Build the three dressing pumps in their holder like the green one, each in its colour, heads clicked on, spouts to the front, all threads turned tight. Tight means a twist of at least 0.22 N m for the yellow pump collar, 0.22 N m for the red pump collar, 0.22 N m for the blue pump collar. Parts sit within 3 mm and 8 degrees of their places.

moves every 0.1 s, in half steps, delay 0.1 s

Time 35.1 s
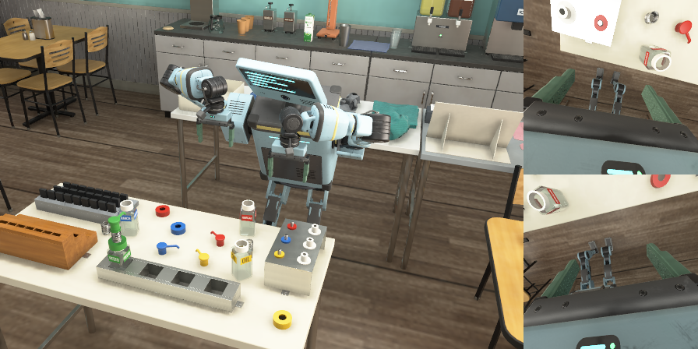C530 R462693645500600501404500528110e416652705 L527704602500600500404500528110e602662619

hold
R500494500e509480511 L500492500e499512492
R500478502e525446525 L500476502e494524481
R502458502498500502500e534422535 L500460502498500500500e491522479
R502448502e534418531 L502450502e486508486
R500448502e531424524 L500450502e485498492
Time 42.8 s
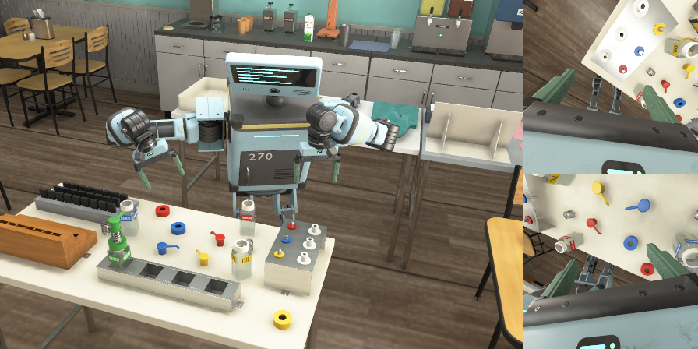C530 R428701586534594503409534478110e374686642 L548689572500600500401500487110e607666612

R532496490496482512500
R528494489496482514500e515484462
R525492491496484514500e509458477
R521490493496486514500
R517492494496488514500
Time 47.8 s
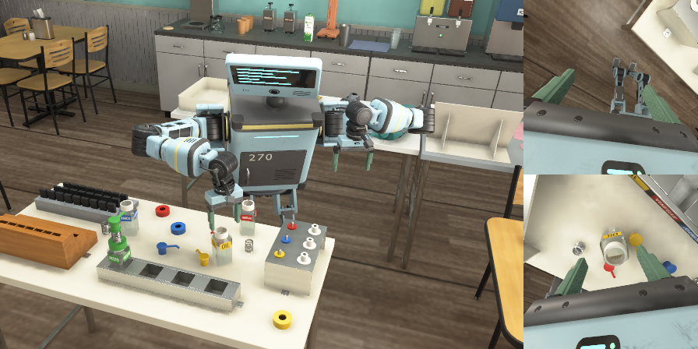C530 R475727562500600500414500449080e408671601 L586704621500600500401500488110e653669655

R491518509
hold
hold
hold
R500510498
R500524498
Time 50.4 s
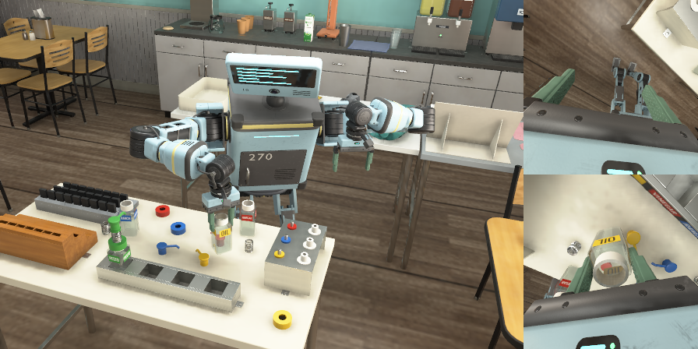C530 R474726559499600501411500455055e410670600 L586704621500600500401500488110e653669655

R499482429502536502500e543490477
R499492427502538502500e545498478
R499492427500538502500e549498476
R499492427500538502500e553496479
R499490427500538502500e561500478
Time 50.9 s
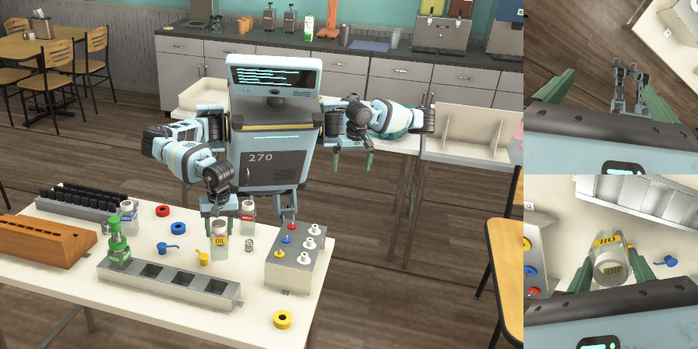C530 R474722542498600504401499484055e420669594 L586705621500600500401500488110e653669655

R499490427499536504500
R499494427499536504500
R500508436499532504500
R499522443499528504500
R499530460500520502500
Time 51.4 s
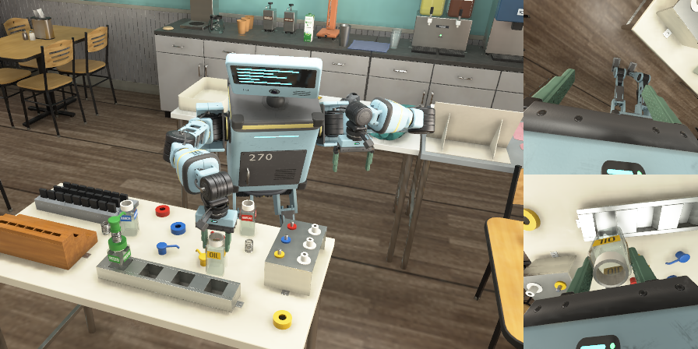C530 R474721521497600506402496521055e446673587 L586704621500600500401500488110e653669655

R499532480500512502500
R497528492
R498518498
R500508498
hold
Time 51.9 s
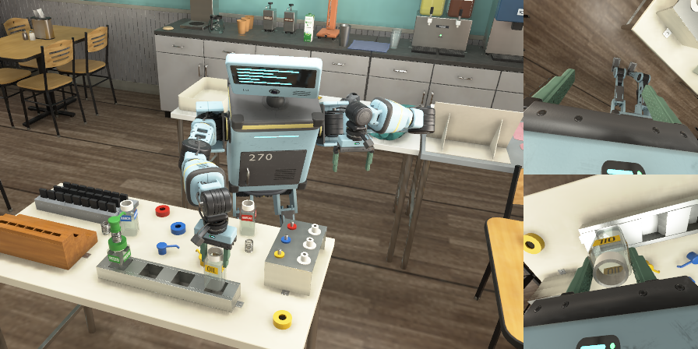C530 R474728517497600507404495529055e451677586 L586704621500600500401500488110e653669655

hold
hold
R500500502
R501508504
R503514506
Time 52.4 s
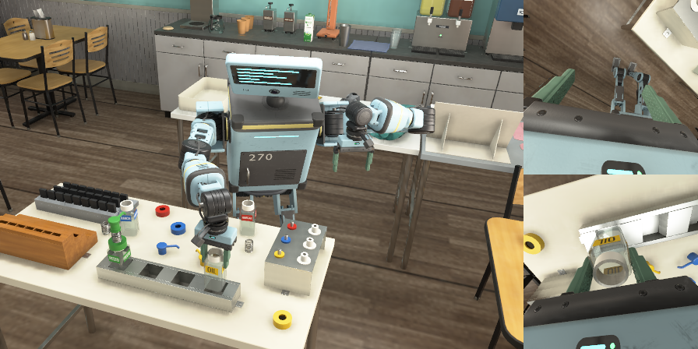C530 R474729517497600506404495528055e450677586 L586704621500600500401500488110e653669655

R503514504
R502508500
R502504496
R503502494
R502506496
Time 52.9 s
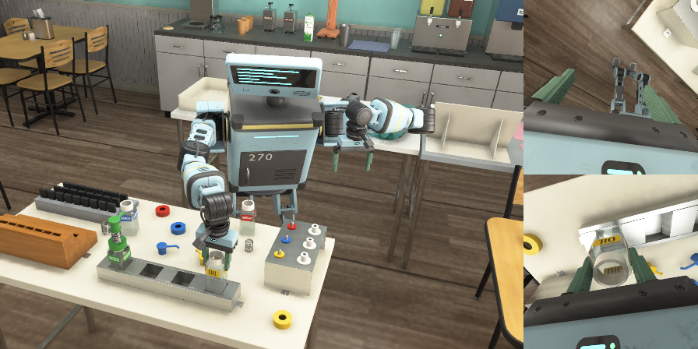C530 R475731517497600507404495529055e450678586 L586704621500600500401500488110e653669655

R500510498
R500508498
hold
hold
R499514504496500498500
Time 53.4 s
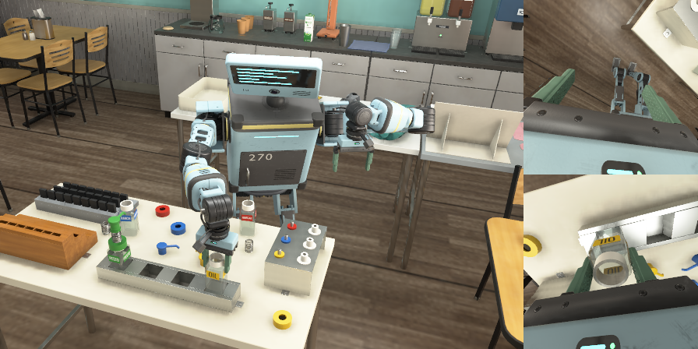C530 R475733517496600507404495529055e451680586 L586704621500600500401500488110e653669655

R497530508493500495500
R497534510491500493500e437500504
R497532508493500493500
R499524504
R500516500500500500519
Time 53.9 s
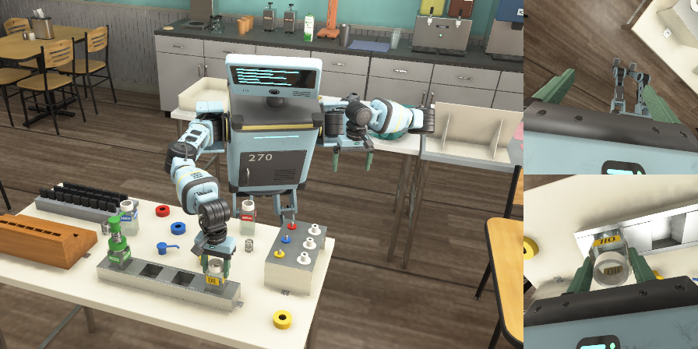C530 R474740518501600500404500529055e439680587 L586704621500600500401500488110e653669655

R500510500
hold
hold
R498498500
R500486500
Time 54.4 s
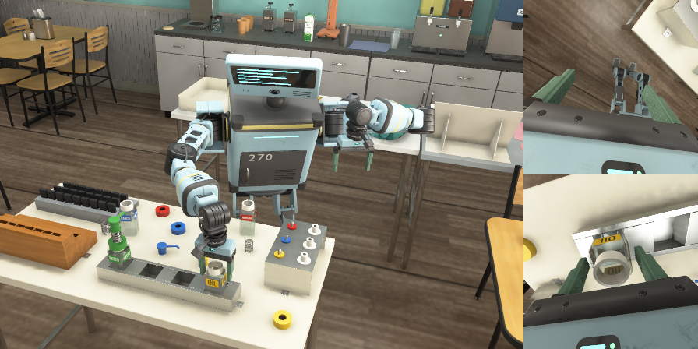C530 R474742518500600501404500529074e439681587 L586704621500600500401500488110e653669655

R500468500500500500506
R501444504
R502430512
R508438533500498500500e468460514
R515458558500496500500e449462518
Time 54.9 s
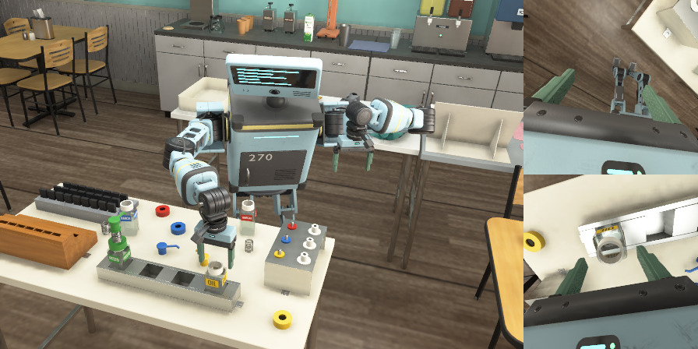C530 R474729520500600500404500529080e438676588 L586704621500600500401500488110e653669655

R520478581500494500500e434472524
R524492596500492500500e434480526
R525498604500492500500e443484523
R525498604502492498500e455488522
R527500604502492498500e463490519
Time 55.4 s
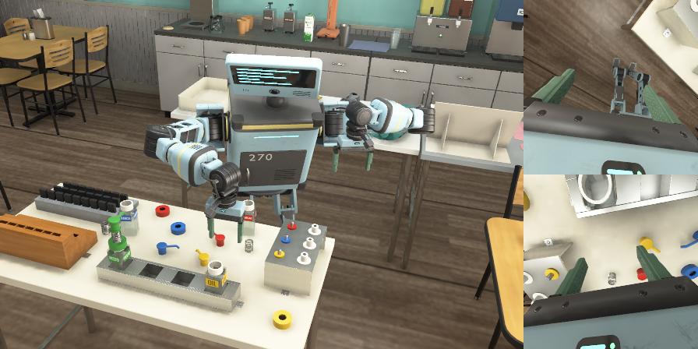C530 R481725548500600500402500522080e419668595 L586704621500600500401500488110e653669655

R527498604502494498500e472490517
R527498604502494500500e476490515
R527498604502492500500e482490512
R527498604502492500500e489490509
R527498604502492500500e497486506
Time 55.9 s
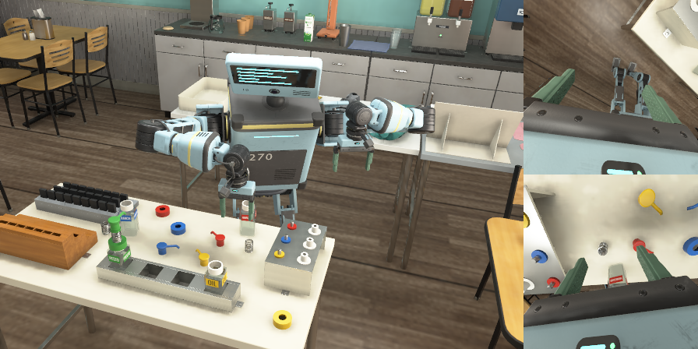C530 R487724576499600500401500515080e414665599 L586705621500600500401500488110e653669655

R525498604502492498500e503484504
R525498602502492498500
R522508594502494500500
R520518579502496500500
R515524552500496500500
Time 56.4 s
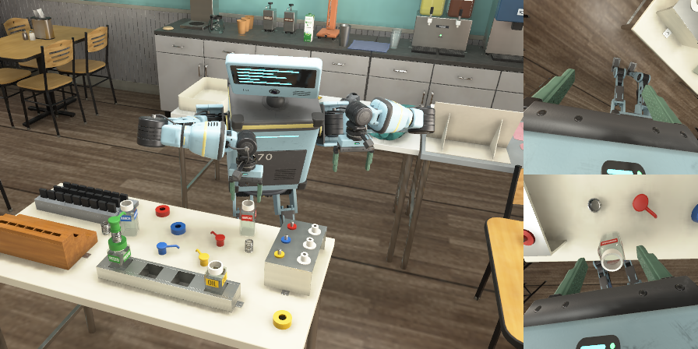C530 R493725600499600500400499509080e415662599 L586704621500600500401500488110e653669655

R507524527
R503516510
hold
R500500500
hold
R500502500
R498512498
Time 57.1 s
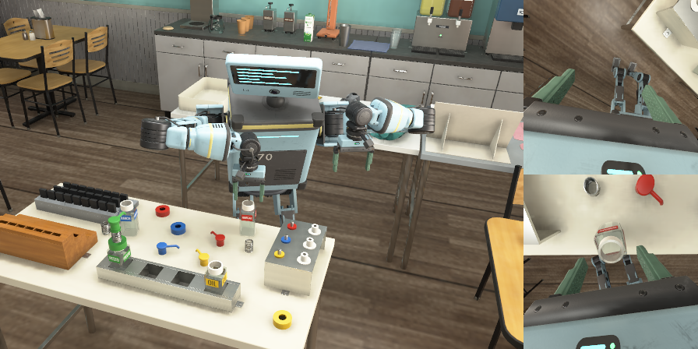C530 R494729606499600500400499508080e418663597 L586704621500600500401500488110e653669655

R499524496
R499536496e503514494
R498544498e503520492
R498542498e505520493
R500534500
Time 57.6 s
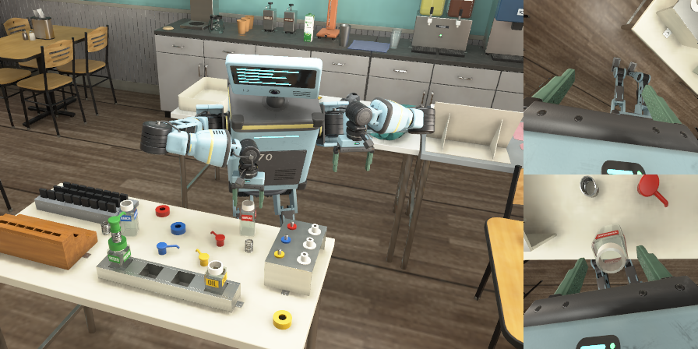C530 R494737605499600500400499508080e419667595 L586704621500600500401500488110e653669655

R500524500
R500516500
R500510500
hold
hold
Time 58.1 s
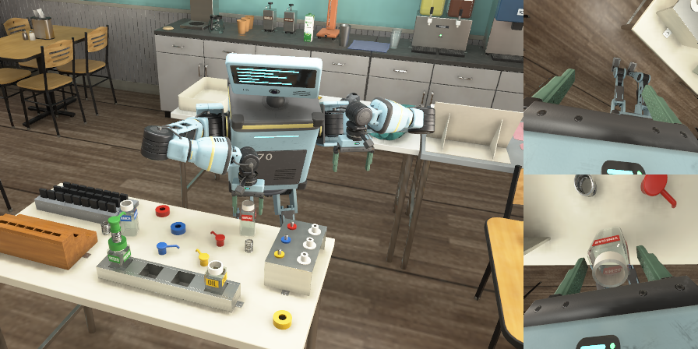C530 R494743605499600500400499508080e419670595 L586704621500600500401500488110e653669655

R500500500502500500472
hold
hold
hold
R500496500
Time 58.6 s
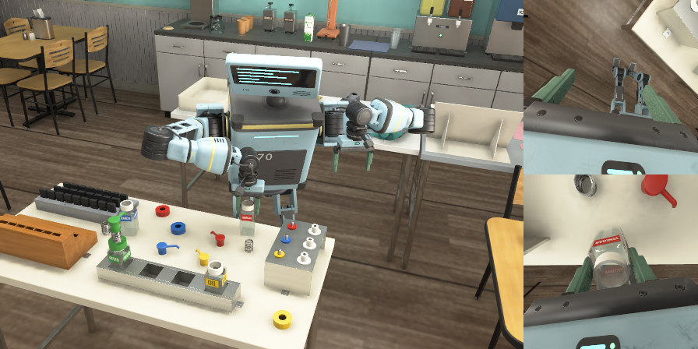C530 R494743605499600500400499508056e419670595 L586704621500600500401500488110e653669655

R500484500
R498470498
R490456485502502500500
R480448465
R467454441502504500500
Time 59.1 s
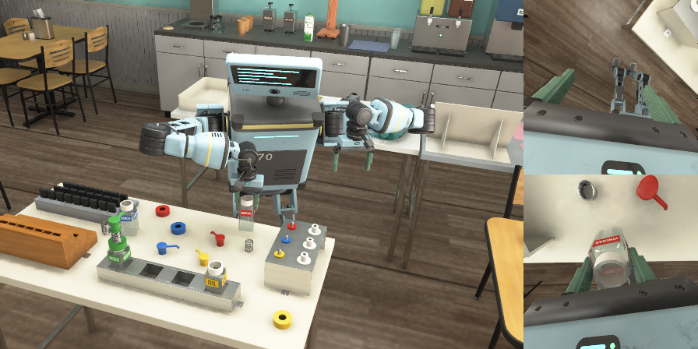C530 R492734601499600501400499509056e416666597 L586704621500600500401500488110e653669655

R456466422502506502500e463494523
R449478413500508502500e465500522 L500500500
R449484411500508502500e472506517
R447486409500506502500e480506512
R447486409500506502500e489504507
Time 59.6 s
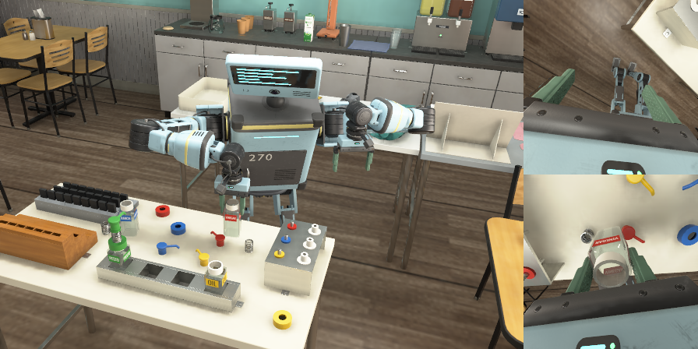C530 R478727578498600503401498515056e407667603 L586705621500600500401500488110e653669655

R449484409500508502500
R449486411502508502500
R447484411502506502500
R449486411500506502500
R449486409500508502500
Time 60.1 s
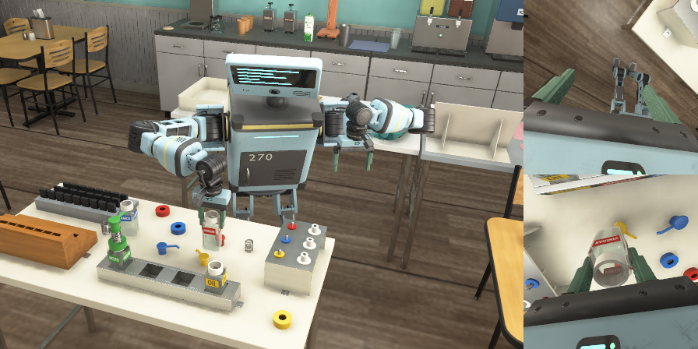C530 R464723553498600505402497521056e408669602 L586704621500600500401500488110e653669655

R449484409500508502500e528498483
R451486411500506502500e537498479
R450488415500506502500e546500474
R457508426500506502500e546508474
R467526441500504502500
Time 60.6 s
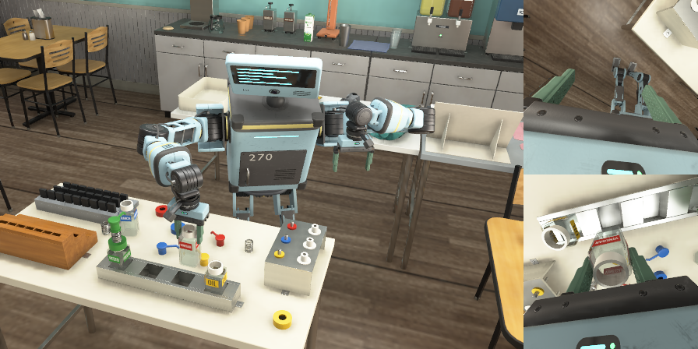C530 R452720531498600507404496527056e416669597 L586705621500600500401500488110e653669655

R482534463500502502500
R494530485500502502500
R499522496
R500512498
hold
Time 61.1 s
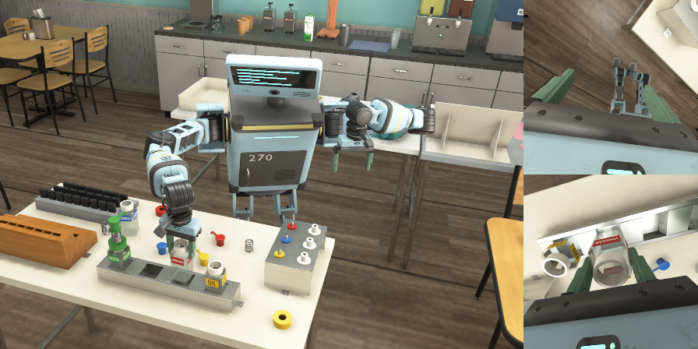C530 R448728525497600507404495529056e422673593 L586704621500600500401500488110e653669655

hold
hold
R501510504500498500500
R499518506
R498516504
R500508500
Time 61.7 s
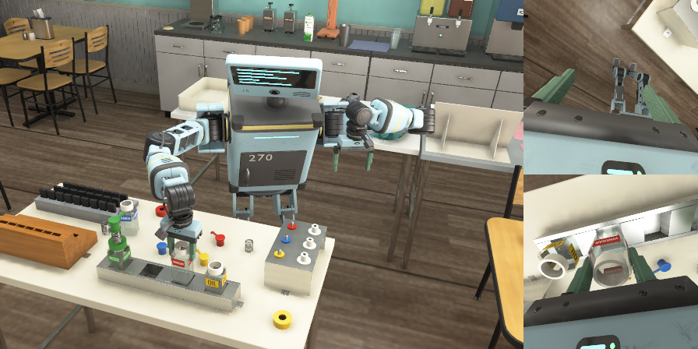C530 R448730525497600507404495528056e421674593 L586704621500600500401500488110e653669655

R502504496
R505502495
R503506494
R502510498
R502508498
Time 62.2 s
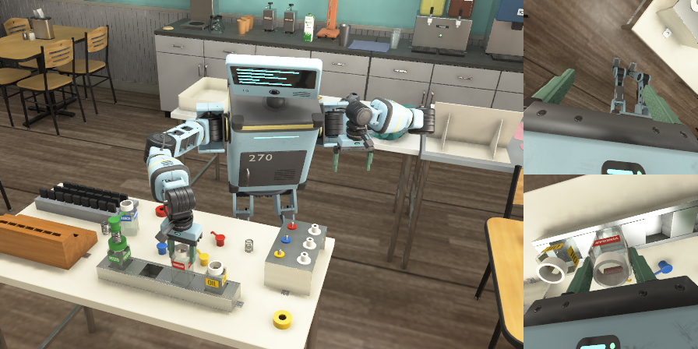C530 R448732525496600508404494529056e422676592 L586704621500600500401500488110e653669655

hold
hold
R499514504494498497500
R497530508491498495500
R497536508491500493500
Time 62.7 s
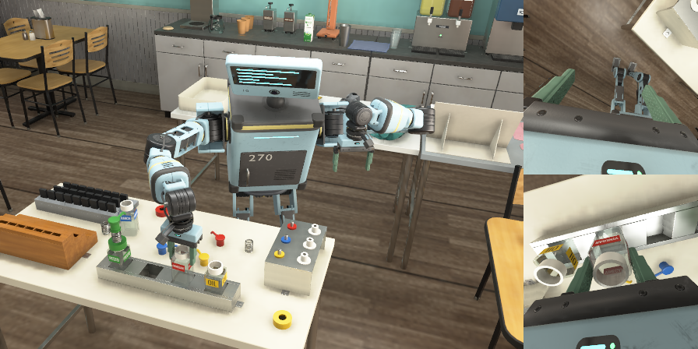C530 R448734525496600506404495528056e420676593 L586704621500600500401500488110e653669655

R497532506493500495500
R499524504
R500518502498500500519
R500508500
hold
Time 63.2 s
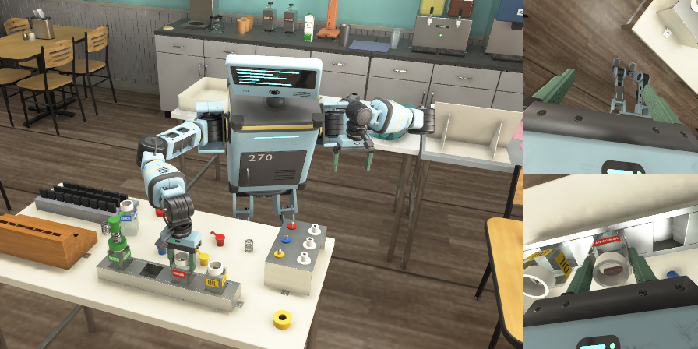C530 R448742526500600500404500528065e414680596 L586704621500600500401500488110e653669655

hold
R500498500
R500486500e502488500
R500470500500500500468e502480502
R500442500e501472504
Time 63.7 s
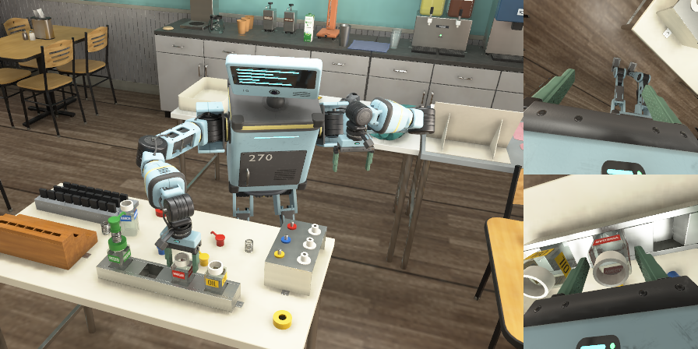C530 R448741526500600500404500528075e414679596 L586704621500600500401500488110e653669655

R502424502e506466501
R515422508
R532434516
R559460528
R578484534
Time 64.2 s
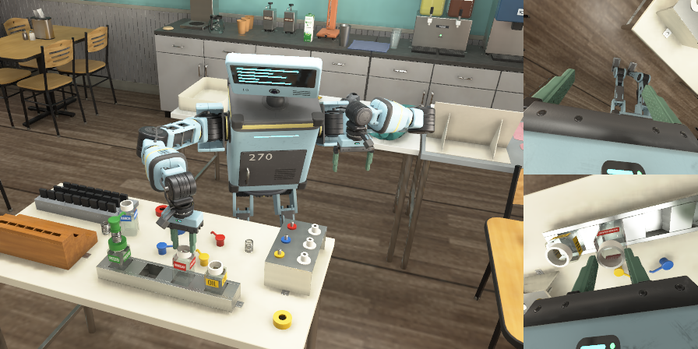C530 R453722529500600500404500528043e416670597 L586704621500600500401500488110e653669655

R584500539e517490492
R551502525e513492494
R515500508e506496499
hold
hold
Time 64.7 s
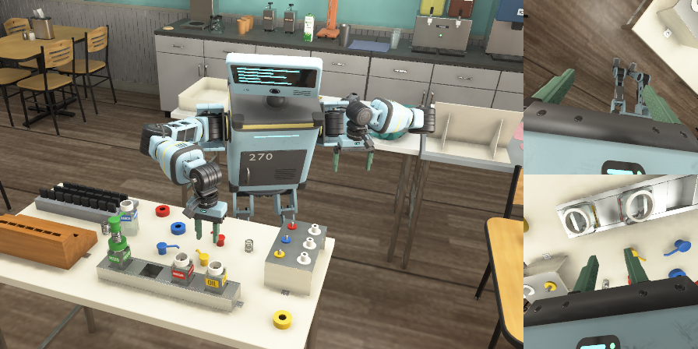C530 R466721535499600500404499528043e418668596 L586705621500600500401500488110e653669655

hold
hold
R513500506
R530502514
R557502527
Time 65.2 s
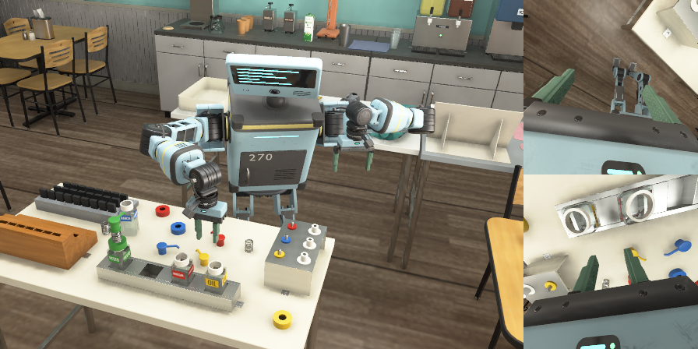C530 R467721536500600500404499528043e418668596 L586704621500600500401500488110e653669655

R578502536
R593502542e540490487
R597504545e546484488
R599502545
R599502545
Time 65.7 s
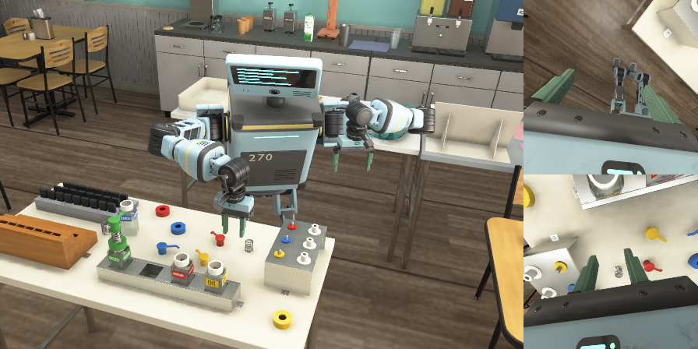C530 R488722546499600500404499528043e427666593 L586704621500600500401500488110e653669655

R599504545
R597502545e566490490
R597502545
R599502545500500498500
R597504545
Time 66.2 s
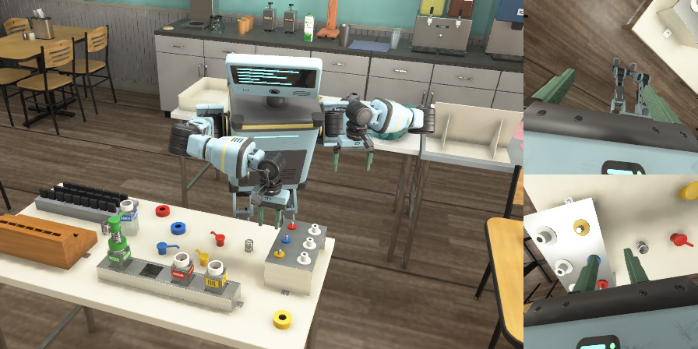C530 R518722559499600500404499528043e449664589 L586704621500600500401500488110e653669655

R597504545e582494502
R599504545
R597504545
R584518539
R567528531
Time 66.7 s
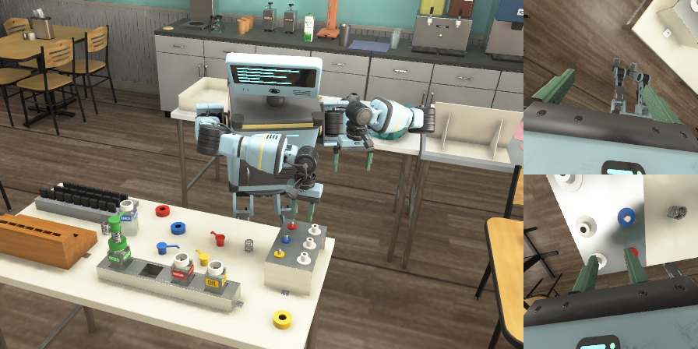C530 R542723571499600500404499528043e468664590 L586704621500600500401500488110e653669655

R540532519
R517530508
R504518501
R500506500e502498500
R500500500e500492502
